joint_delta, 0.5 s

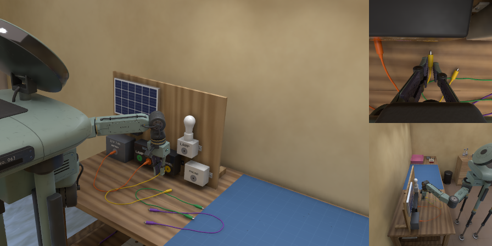R joints -53 95 83 101 -90 -91 -49, 764 21 59, 14 0 -99, 1 -100 0, 11. Torso joints 590. Base. Camera -329 -792 809, 79 50 -36, 56 -83 6

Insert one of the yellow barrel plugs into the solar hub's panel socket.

R530498502443504496519489
